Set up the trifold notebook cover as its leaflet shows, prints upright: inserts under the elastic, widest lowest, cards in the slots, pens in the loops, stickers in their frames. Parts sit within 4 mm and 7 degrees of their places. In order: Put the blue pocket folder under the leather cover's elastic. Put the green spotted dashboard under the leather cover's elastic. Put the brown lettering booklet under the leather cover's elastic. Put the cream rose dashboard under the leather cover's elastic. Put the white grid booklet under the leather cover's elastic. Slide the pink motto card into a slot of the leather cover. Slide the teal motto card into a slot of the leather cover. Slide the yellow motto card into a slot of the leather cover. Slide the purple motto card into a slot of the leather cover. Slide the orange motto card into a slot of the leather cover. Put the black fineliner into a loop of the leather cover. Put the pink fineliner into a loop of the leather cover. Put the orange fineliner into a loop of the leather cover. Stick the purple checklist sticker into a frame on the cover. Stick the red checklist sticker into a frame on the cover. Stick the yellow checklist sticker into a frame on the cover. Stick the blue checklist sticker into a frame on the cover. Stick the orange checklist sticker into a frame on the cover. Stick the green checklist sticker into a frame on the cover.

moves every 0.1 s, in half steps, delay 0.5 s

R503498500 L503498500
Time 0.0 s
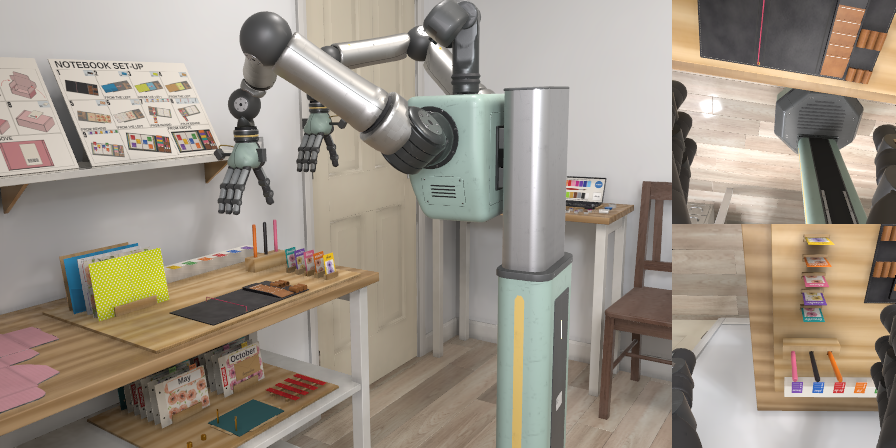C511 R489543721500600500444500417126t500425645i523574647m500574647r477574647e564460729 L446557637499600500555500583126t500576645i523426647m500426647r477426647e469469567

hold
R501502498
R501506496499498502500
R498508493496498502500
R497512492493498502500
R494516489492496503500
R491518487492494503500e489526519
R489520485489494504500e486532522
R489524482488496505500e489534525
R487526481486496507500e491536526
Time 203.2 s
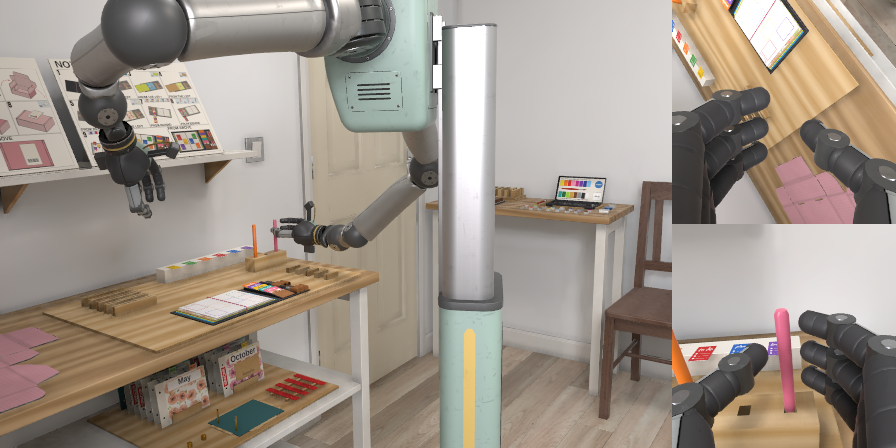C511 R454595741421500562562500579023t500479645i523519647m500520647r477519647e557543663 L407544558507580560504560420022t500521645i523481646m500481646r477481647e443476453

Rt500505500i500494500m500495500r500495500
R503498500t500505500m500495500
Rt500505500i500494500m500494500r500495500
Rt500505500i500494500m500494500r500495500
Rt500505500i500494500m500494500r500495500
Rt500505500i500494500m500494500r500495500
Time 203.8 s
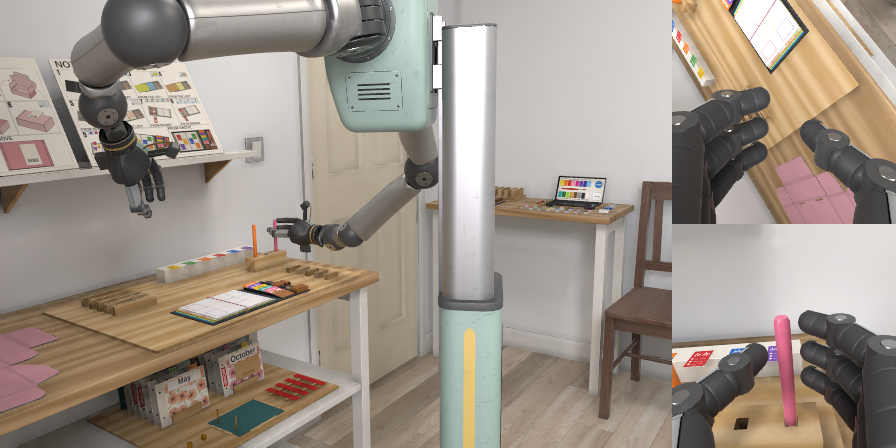C511 R452595742421500562562500579021t500480645i523518647m500519647r477518647e556544663 L407544558507580560504560420022t500521645i523481646m500481646r477481647e443476453

Rt500501499i500498499m500499499r500499499
Rt500505498i500497498m500498499r500498499
Rt500509496i500496497m500497498r500497498
Rt500511495m500496498r500496498
Rt500510496i500495498
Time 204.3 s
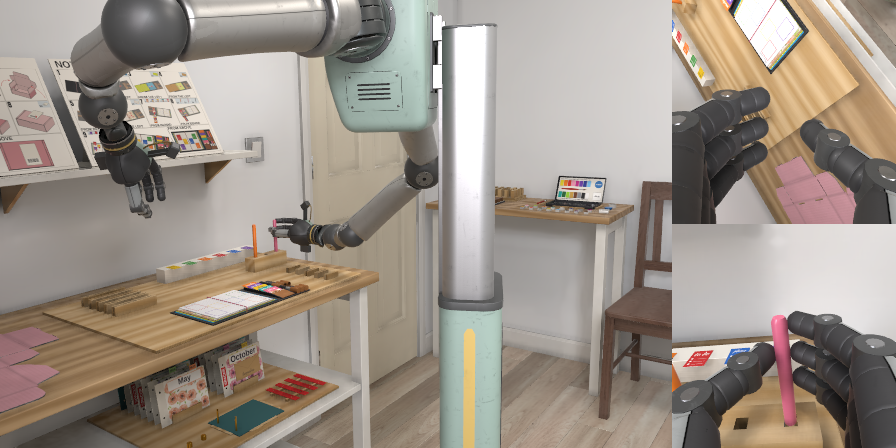C511 R452595742421500562562500579008t500485646i523510648m500511647r477512647e556544663 L407544558507580560504560420022t500521645i523481646m500481646r477481647e443476453

Rm500496498
Rm500495498
Rr500495499
R501496498
R501482498
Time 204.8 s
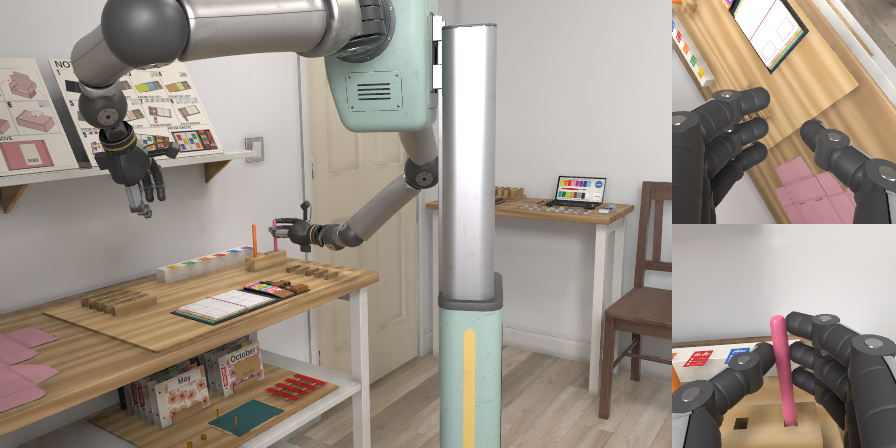C511 R452595742421500562562500579007t500486645i523510647m500511647r477511646e556544663 L407544558507580560504560420022t500521645i523481646m500481646r477481647e443476453

R503466500
R504450498
R504444495498500499500e540476521
R509448484495500493500
R514458472489498488500
R510470464486498483500
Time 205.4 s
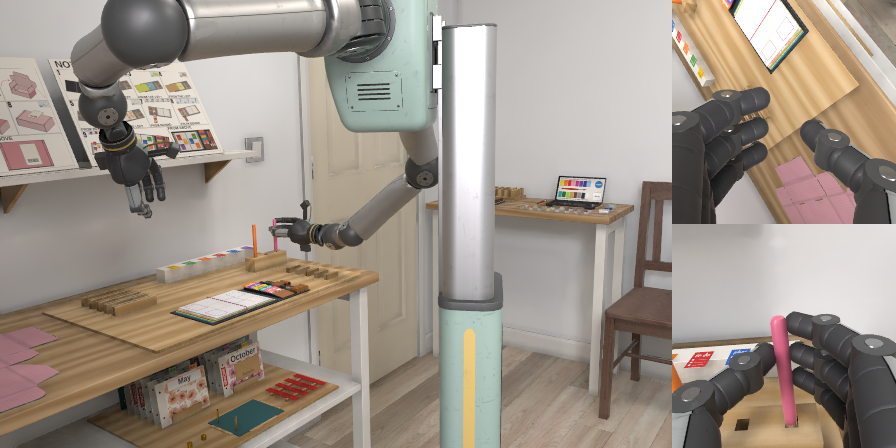C511 R452593742421500562562500579007t500486645i523510647m500511646r477511647e558542664 L407544558507580560504560420022t500521645i523481646m500481646r477481647e443476453

R504484459483500477500
R497498455480500475500
R490506454478500473500
R483512456477500472500e500482524
R479516458477500472500
